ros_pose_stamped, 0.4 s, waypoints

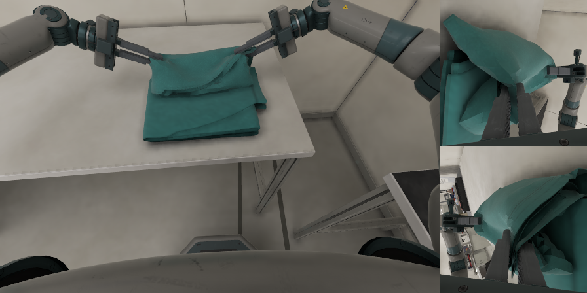R 712 -93 120, -3 90 -44, -29 -43 -85, 11. L 693 163 120, 6 -90 -44, 34 -40 85, 10. Base. Head -3 57. Camera 126 -3 493, 54 -3 -84, -5 -100 0
right_pose: {position: {x: 0.7125, y: -0.0934, z: 0.1197}, orientation: {x: -0.842, y: 0.117, z: 0.092, w: 0.519}}
right_gripper: {position: 0.0112}
left_pose: {position: {x: 0.6926, y: 0.1634, z: 0.1197}, orientation: {x: 0.833, y: 0.163, z: -0.066, w: 0.524}}
left_gripper: {position: 0.0103}
base: {forward: 0.0000, left: 0.0000, turn_left: 0.000}
head: {pan: -0.049, tilt: 0.999}

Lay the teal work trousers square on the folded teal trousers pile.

right_pose: {position: {x: 0.7524, y: -0.1002, z: 0.1124}, orientation: {x: -0.840, y: 0.022, z: 0.029, w: 0.542}}
right_gripper: {position: 0.0066}
left_pose: {position: {x: 0.7331, y: 0.1612, z: 0.1122}, orientation: {x: 0.837, y: 0.064, z: -0.002, w: 0.543}}
left_gripper: {position: 0.0056}
head: {pan: -0.052, tilt: 0.999}
